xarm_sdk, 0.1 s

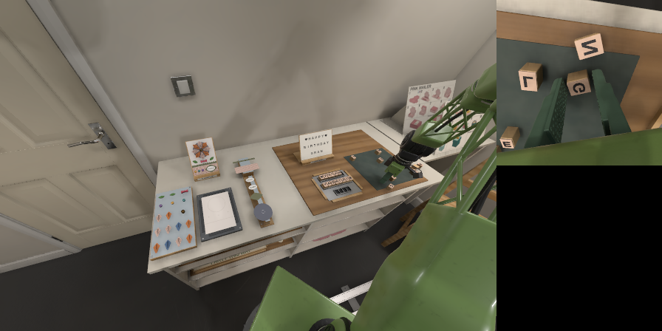R 814 -76 20, 0 0 -100, -94 34 0, 33. Base. Camera 8 236 687, 59 36 -73, 52 -85 0
arm.set_servo_cartesian([814.1, -76.1, 20.4, 179.9, 0.1, -110.0])
arm.set_gripper_position(269)
base.move(0.0, 0.0, 0.0)

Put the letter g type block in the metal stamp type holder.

arm.set_servo_cartesian([814.1, -76.1, 19.6, 179.9, 0.1, -110.0])
arm.set_gripper_position(0)
base.move(-0.1, 0.1, 0.0)
